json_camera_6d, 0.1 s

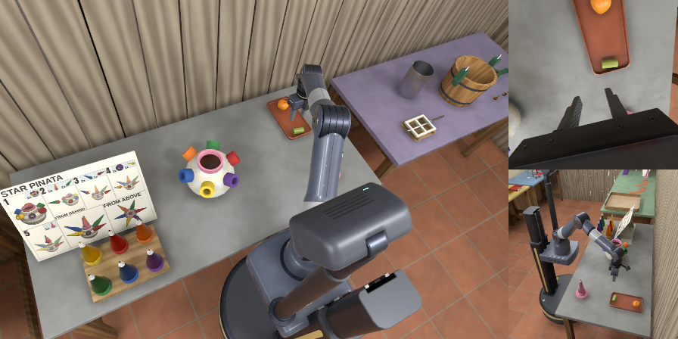R 180 -227 1436, -12 54 84, 87 -35 35, 45. Base. Camera 1275, 12 -50 -86
{"arm": {"position": [0.180, -0.227, 1.436], "rotation": [-0.479, -0.768, 0.425, 0.870, -0.351, 0.347], "gripper": 0.045}, "base": [0.000, 0.000, 0.000]}

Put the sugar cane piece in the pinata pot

{"arm": {"position": [0.213, -0.227, 1.488], "rotation": [-0.350, -0.826, 0.441, 0.929, -0.247, 0.275], "gripper": 0.045}, "base": [0.000, 0.000, 0.000]}
